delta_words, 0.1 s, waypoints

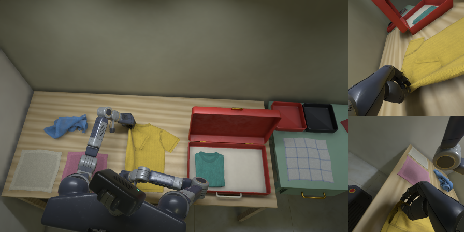R -236 1608 395, 0 100 0, -99 0 14, 0, tips 17 42 123, 26 56 126, 3 57 126, -12 50 122, -28 52 109. L -239 1609 756, 0 100 0, -98 0 -17, 0, tips 15 -44 122, 22 -57 126, 4 -54 124, -12 -50 122, -28 -52 110. Base. Camera 2450, 2 89 46, 100 -3 0

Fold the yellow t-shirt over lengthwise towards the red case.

R left 8 up 31t503526487i494483493m501491496r500500500l500500500 L left 7 up 31 away 1 tipaway 0t504474486i497518493m501506497r500499500l500499500 B500500500
